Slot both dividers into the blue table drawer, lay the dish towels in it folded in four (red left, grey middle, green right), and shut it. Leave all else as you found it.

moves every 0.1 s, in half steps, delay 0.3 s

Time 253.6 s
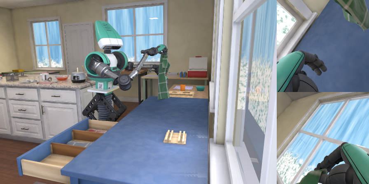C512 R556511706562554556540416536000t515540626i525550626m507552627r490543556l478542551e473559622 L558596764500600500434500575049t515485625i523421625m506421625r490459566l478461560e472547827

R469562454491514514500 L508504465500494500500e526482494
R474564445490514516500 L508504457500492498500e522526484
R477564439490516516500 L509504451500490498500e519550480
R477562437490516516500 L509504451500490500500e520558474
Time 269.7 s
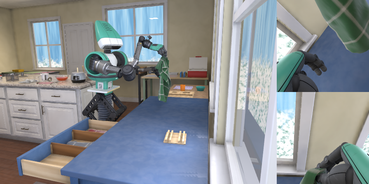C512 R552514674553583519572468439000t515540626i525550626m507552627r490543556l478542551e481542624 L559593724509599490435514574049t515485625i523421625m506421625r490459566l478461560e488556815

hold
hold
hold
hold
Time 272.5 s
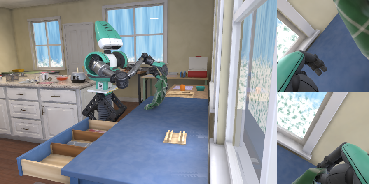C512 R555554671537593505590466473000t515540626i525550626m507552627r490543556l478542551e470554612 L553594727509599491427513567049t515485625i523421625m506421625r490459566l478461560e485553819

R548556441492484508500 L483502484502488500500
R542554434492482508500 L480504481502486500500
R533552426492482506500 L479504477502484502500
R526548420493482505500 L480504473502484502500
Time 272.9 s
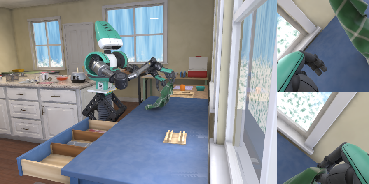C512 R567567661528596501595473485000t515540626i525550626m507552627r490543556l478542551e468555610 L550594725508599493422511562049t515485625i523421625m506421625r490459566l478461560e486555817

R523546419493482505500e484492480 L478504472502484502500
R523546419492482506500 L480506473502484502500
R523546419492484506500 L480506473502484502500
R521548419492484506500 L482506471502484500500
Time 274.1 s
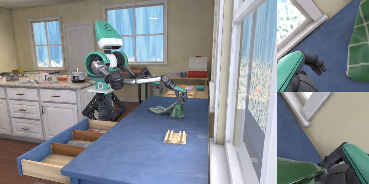C512 R576596608516599495598485515000t515540626i525550626m507552627r490543556l478542551e461554603 L537598706506600498405506530049t515485625i523421625m506421625r490459566l478461560e491576795

R480520436e488496489 L486506472502488502500e509512461
R485514456500502500500 L490504481500490500500
R493504478 L494502490
hold
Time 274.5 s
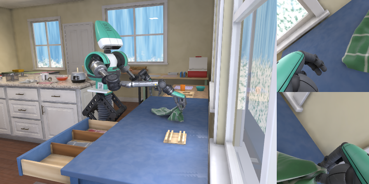C512 R570601590516599495598484513000t515540626i525550626m507552627r490543556l478542551e456555600 L533600698504600499402504517049t515485625i523421625m506421625r490459566l478461560e493582784

hold
hold
R500500500
hold
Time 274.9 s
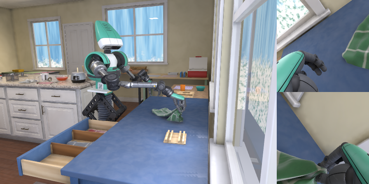C512 R569602586516599495598484512000t515540626i525550626m507552627r490543556l478542551e455554598 L532601696504600499401504514049t515485625i523421625m506421625r490459566l478461560e493583780

Lt500499500i500501500m500501500
L497500487500496500500t500495500i500505500m500505500
L491504467501492496500m500505500
L485508441500488492500t500495500i500504500m500505500
L481512422500482490500t500494499i500502500m500503499
L478514409501478488500t500501500i501500500m500501500
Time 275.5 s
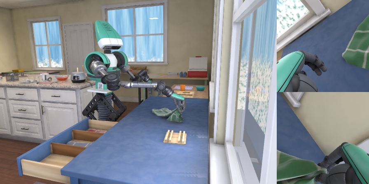C512 R569602586516599495598484512000t515540626i525550626m507552627r490543556l478542551e455554598 L532601694504600499401504512044t515483625i523424625m506424625r490459566l478461560e494584776

L475514404499478487500t500496499i500502500m500503499e496504390
L478524409500478492500t501489498i500506499m500506499r500500498l501499498
L483536420498476498500t500501500i500501500m500499500r500500501l501500500
L489540438498478502500t500503501m500498501r500500501
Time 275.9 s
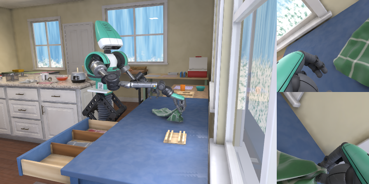C512 R569602586516599495598484512000t515540626i525550626m507552627r490543556l478542551e455554598 L529603680511599501401511501036t515478624i524427625m506428625r490459566l478461560e494587761

L495536460499484506500m500496501l500500501
L499522479499492504500
L499508494t500501500
hold
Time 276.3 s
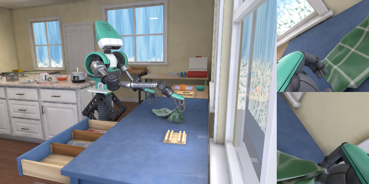C512 R569602586516599495598484512000t515540626i525550626m507552627r490543556l478542551e455555598 L526610663513599503402514484032t515476624i524429625m506429625r490460566l479461559e490586741

hold
L500500500
L500510498499498504500
L500524498498496508500
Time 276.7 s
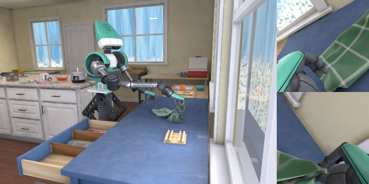C512 R569602586516599495598484512000t515540626i525550626m507552627r490543556l478542551e455555598 L526613660512599503403512480036t515478624i524428625m506428625r490459566l479461560e488586738

L500534498498496508500
L500538498498494508500
L500536498496494509500
L500534498496496509500
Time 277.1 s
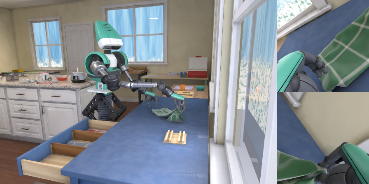C512 R569602586516599495598484512000t515540626i525550626m507552627r490543556l478542551e455555598 L526615660509600502403509479036t515478624i524428625m506428625r490459566l479461560e488587737

L500524498499498506500
L498514500
L498506500
L500504500
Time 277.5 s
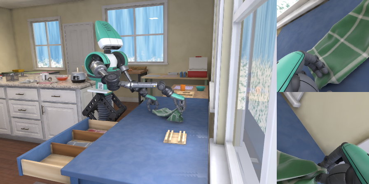C512 R569602586516599495598484512000t515540626i525550626m507552627r490543556l478542551e455555598 L526624659502600500403502475036t515479624i524428625m506428625r490459566l479461560e485588737

L500506500
hold
L498504500i500500501
hold
L500504500500500502500
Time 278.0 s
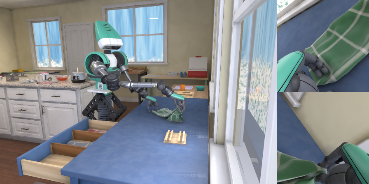C512 R569602586516599495598484512000t515540626i525550626m507552627r490543556l478542551e455555598 L526625659502600500403502475036t515479624i524428625m506428625r490459566l479461560e485588736

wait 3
Li500499500
Lt500495500i500505500m500504500
Li500506500m500505500
Lt500495500m500505500
Lt500496500i500506500m500505500
Lt500496500i500506500m500505500
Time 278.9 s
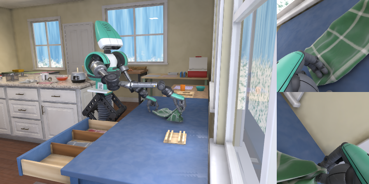C512 R569602586516599495598484512000t515540626i525550626m507552627r490543556l478542551e455555598 L526625659502600500403502474032t515477624i524429626m506429625r490459566l479461560e485588736

Lt500496500i500507500m500505500
Lt500496500i500507499m500505500
Lt500496500i500507499m500505500
Lt500496500i500507500m500505500
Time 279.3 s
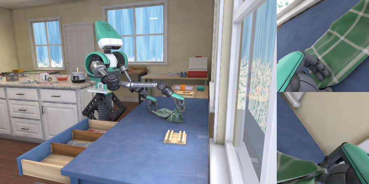C512 R569602586516599495598484512000t515540626i525550626m507552627r490543556l478542551e455555598 L526625659502600500403502475021t515471624i524435626m506436625r490459566l479461560e485588736

Lt500495500m500505500
Lt500495500i500501500m500505500
Lt500494500m500505500
Lt500493499m500506500
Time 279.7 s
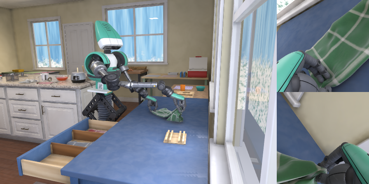C512 R569602586516599495598484512000t515540626i525550626m507552627r490543556l478542551e455555598 L526625659502600500403502475011t515468625i524442626m506441625r490459566l479461560e485588736

Lt500492499m500506499
Lt500493500m500506500
Lm500501500
L498506502t500492499
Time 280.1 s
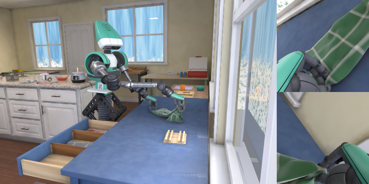C512 R569602586516599495598484512000t515540626i525550626m507552627r490543556l478542551e455555598 L526625659502600500403502475004t515463625i524442626m506447626r490459566l479461560e485588736

Lt501485495i499506498m499508496r500500499l500500499
Lt503472487i497514495m498515492r500500497l500500497
Lt505460476i496521491m498522487
Lt505460476r500500497
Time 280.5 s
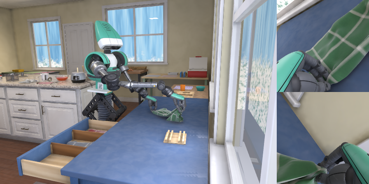C512 R569602586516599495598484512000t515540626i525550626m507552627r490543556l478542551e455555598 L526625659502600500403502475001t515460626i524442626m506447626r490459566l479461560e485588736

Lr500500497l501499498
Lm497520488l501499498
Lr500500497l501499498
Li492515493r500500497l500500498
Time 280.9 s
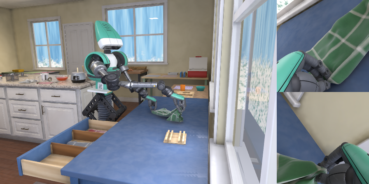C512 R569602586516599495598484512000t515540626i525550626m507552627r490543556l478542551e455555598 L525625659501600500403501475000t517458625i527447624m506450625r490460563l479461557e485588736

Lt503460476l500500498
R500496500 L500496502i494517492r500499497l500500498
R498486502504500501500 L499476504500504498500i498520491l500499498e521490509
R495474503508502500500 L500456508501508494500e532484513
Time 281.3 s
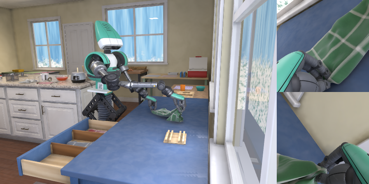C512 R569602586516599495598484512000t515540626i525550626m507552627r490543556l478542551e455555598 L525625659501600500403501475000t516457624i524445625m506452625r490460559l479460554e485588736

R490470506510504500500 L501446515503510495500r499499499l500499499e529486517
R475468513508506502500 L501442525503512497500t502462477m499510493l500499499e523492524
R450466523505510503500 L507438543501516496500i499524489m500501500r500499499e525496545
R431464534501514504500 L509438558499518496500r500499499e527498562
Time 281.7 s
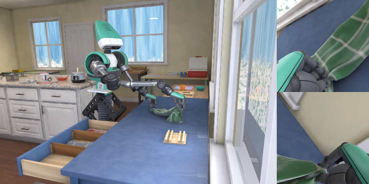C512 R569599586516599499598484510000t515540626i525550626m507552627r490543556l478542551e455554598 L525619660504600501402504478000t519454624i520441626m505464618r490459557l478459552e488586738

R421464540501516504500 L510438566501520496500
R421464541501516504500 L511438568501520496500
R421464540501516504500 L513438569500520498500
R421464540501516504500 L511442568500522498500
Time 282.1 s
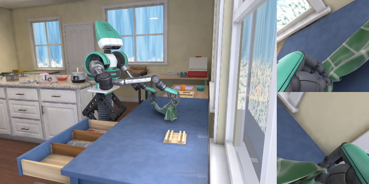C512 R557592591514599500599486502000t515540626i525550626m507552627r490543556l478542551e444552591 L527606670507600500401507490000t520453623i521440626m504468615r490458556l478458551e493585747

R421468541501516506500 L509444568500520498500
R425472542501514506500 L508450563500518498500e514480567
R433478542501512504500 L506462553502516500500
R437484543501510504500 L507472543502514502500
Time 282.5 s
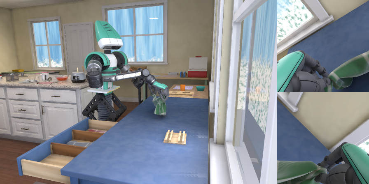C512 R540585600512599499599488489000t515540626i525550626m507552627r490543556l478542551e429548585 L529593684510600499401510506000t520453623i521440626m504468615r490457556l478458551e497584763

R439488544501510504500 L505476540501512504500
R439490544501510504500 L505476542502512502500
R439490544501510504500 L505476542502512502500
R439488544501510504500 L505476542501512504500
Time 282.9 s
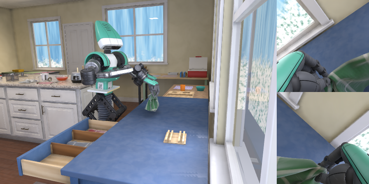C512 R525580609510600498598490481000t515540626i525550626m507552627r490543556l478542551e418542582 L531586695509600498402509517000t520452623i521440626m504468615r490457556l478458551e499580775

R439488544501510504500 L505478542501510504500
R444490541501508504500 L503478540502510502500
R454492533501506504500 L503482531502508502500
R468494523501504504500 L503488521500506502500
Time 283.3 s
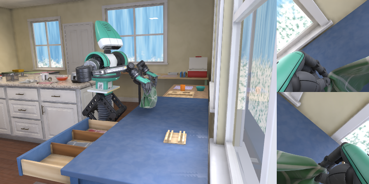C512 R512578618508600498596492473000t515540626i525550626m507552627r490543556l478542551e411538582 L531580704506600498404507526000t520452623i521439627m504468615r490457556l478458551e498577784

R485498511
hold
hold
hold
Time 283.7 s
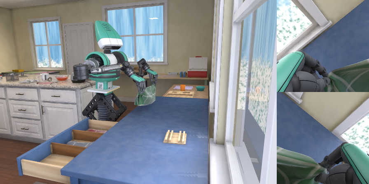C512 R503577624505600498595494469000t515540626i525550626m507552627r490543556l478542551e408534582 L532577710505600498405505531000t520452623i521439627m504468615r490457556l478458551e496575791

hold
hold
hold
hold
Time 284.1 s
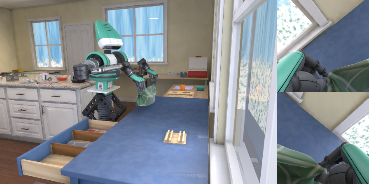C512 R503577624505600498595495469000t515540626i525550626m507552627r490543556l478542551e408534582 L532577710505600498405505531000t520452623i521439627m504468615r490457556l478458551e496575791

hold
hold
hold
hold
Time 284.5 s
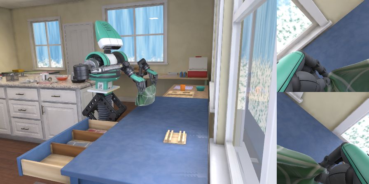C512 R503577624505600498595495469000t515540626i525550626m507552627r490543556l478542551e408534582 L532577710505600498405505531000t520452623i521439627m504468615r490457556l478458551e496575791

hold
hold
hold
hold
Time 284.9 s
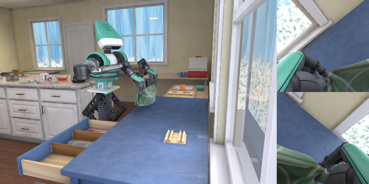C512 R503577624505600498595495469000t515540626i525550626m507552627r490543556l478542551e408534582 L532577710505600498405505531000t520452623i521439627m504468615r490457556l478458551e496575791

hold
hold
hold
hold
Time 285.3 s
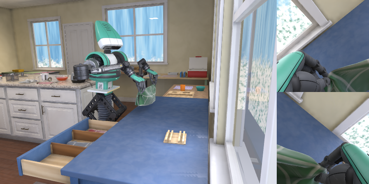C512 R503577624505600498595495469000t515540626i525550626m507552627r490543556l478542551e408535582 L532577710505600498405505531000t520452623i521439627m504468615r490457556l478458551e496575791

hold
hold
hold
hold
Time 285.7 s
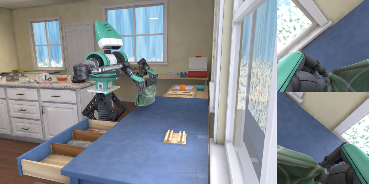C512 R503577624505600498595495469000t515540626i525550626m507552627r490543556l478542551e408534582 L532577710505600498405505531000t520452623i521439627m504468615r490457556l478458551e496575791

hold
R508502494 L508500502
R515504487500502500500 L518502502
R518504486 L522504501
R516504485 L522502501
R510502490500500498500 L514500501500500498500
hold
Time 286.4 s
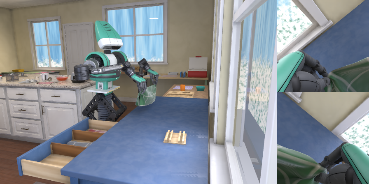C512 R506578622505600498595495468000t515540626i525550626m507552627r490543556l478542551e409536582 L535578710505600498405505531000t520452623i521439627m504468615r490457556l478458551e496574792

hold
hold
hold
hold
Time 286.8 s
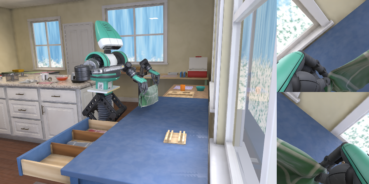C512 R507578621505600498595494468000t515540626i525550626m507552627r490543556l478542551e409536582 L537578711505600499405506531000t520452623i521439627m504468615r490457556l478458551e497574792

hold
hold
hold
hold
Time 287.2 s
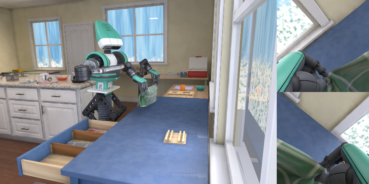C512 R507578621505600498595494468000t515540626i525550626m507552627r490543556l478542551e409536582 L537578711505600498405506531000t520452623i521439627m504468615r490457556l478458551e497574792

hold
hold
hold
hold
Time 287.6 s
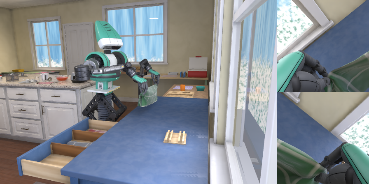C512 R507578621505600498595494468000t515540626i525550626m507552627r490543556l478542551e409536582 L537578711505600498405506531000t520452623i521439627m504468615r490457556l478458551e497574792

hold
hold
hold
hold
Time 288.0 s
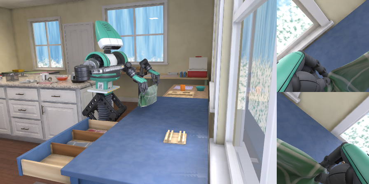C512 R507578621505600498595494468000t515540626i525550626m507552627r490543556l478542551e409536582 L537578711505600498405506531000t520452623i521439627m504468615r490457556l478458551e497574792

hold
hold
R500502500 L502502500
R509520498502500502500 L509520498502502502500
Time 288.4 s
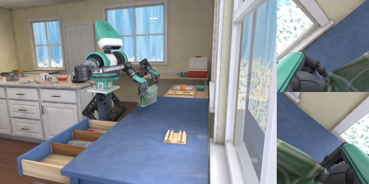C512 R507578621505600498595494468000t515540626i525550626m507552627r490543556l478542551e409536582 L537578711505600498405506531000t520452623i521439627m504468615r490457556l478458551e497574792

R518538494503500507500 L520538494503502507500e497500503
R527550490502500509500e527522500 L530550493502500509500
R534554487503500507500e530526503 L537554490503500507500
R545554484 L544556485501500504500
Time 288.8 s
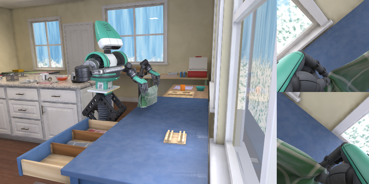C512 R508581620504600499595496468000t515540626i525550626m507552627r490543556l478542551e410537582 L538581710504600499405504532000t520452623i521439627m504468615r490457556l478458551e496574792

R552556481 L552556481
R558552480500500500500 L558552480
R560550479 L560550481
R558546480 L560546481
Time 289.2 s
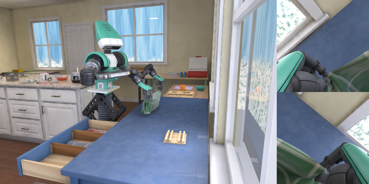C512 R516593617500600500595500468000t515540626i525550626m507552627r490543556l478542551e417543583 L546593708499600501405499532000t520452623i521439627m504468615r490457556l478458551e496576791

R556544480 L558544480
R558542480 L558542480
R558544480 L558542480
R558542480 L558542480
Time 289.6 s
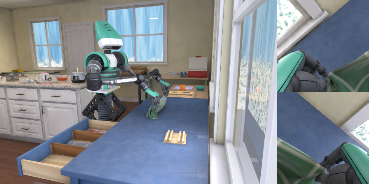C512 R529603613499600500595501468000t515540626i525550626m507552627r490543556l478542551e426552586 L559603704499600501405499532000t520452623i521439627m504468615r490457556l478458551e497577785

R558542480 L558542480
R556542480500500498500 L558540480
R554540479 L553540481
R545532484 L545534484
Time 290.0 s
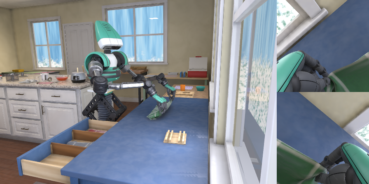C512 R543614609499600500595501469000t515540626i525550626m507552627r490543556l478542551e438559592 L573614699499600501405499532000t520452623i521439627m504468615r490457556l478458551e501578776

R533524489 L533522489
R518512494 L518510494
hold
hold
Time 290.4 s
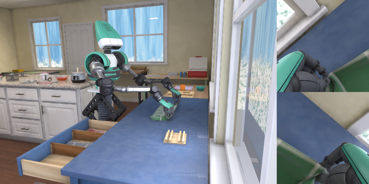C512 R552621606499600501595501469000t515540626i525550626m507552627r490543556l478542551e444562596 L582621696499600501405499532000t520452623i521439627m504468615r490457556l478458551e503577769

hold
hold
hold
R500498498t504534484i495487494m498485490r500500501 L502498502t500471483i499522491m500496502
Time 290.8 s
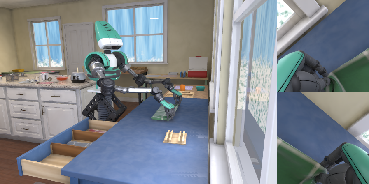C512 R553622605500600500595501469000t515540626i525550626m507552627r490543556l478542551e446563597 L583622695500600500405500532000t520452623i521439627m504468615r490457556l478458551e504577767

R500496498t502507496i500509501m500505497r500499502l501498502e503492497 L503498503t497494495i501507496m502481507r500501502l500500502
R501496496t500475500i500529502m500528500r500499505l500499504 L505496503t495522501i501489499m502463510r500502505l501503505
R501496496t500466500i498537500m499532500r500498505l500498505 L505496503t495533502i499483499m502464507r500502509l501504506
R501496496t499460500i500531498m499528500r500499504l500499504 L505496503t496538502i499480499l501502506
R503494497t500478498i498516497m499516498l500500502 L503496503t498520501i500489500m500485501
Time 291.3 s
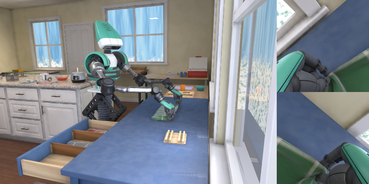C512 R553621605500600500595500469004t516541624i526560627m507560625r490542558l479540553e447562597 L584622696500600500405500532000t519453622i524438625m506451621r490459558l478459553e504577767

Rt500491499r500500502l501500502 L503496503t499506500i500497500r500500502l500500502
R500496498r500500502 L503496503t500499500l500500501
R500492498r500500502 L505494503i500502500m500499500
R501486496r500500502l500500502 L505488503i500501500
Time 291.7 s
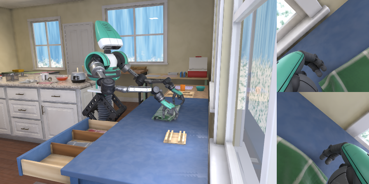C512 R554621604500600500595500469070t515504624i525590625m506588625r490541562l478540557e447561597 L585621696500600500405500532050t515487624i523420625m507424625r490460565l479461559e504577767

R498468498 L503466505
R496448499 L500446508
R496436509500494500500r500499501 L495434515500502500500e511480523
R496440520500486500500 L487438520500506500500
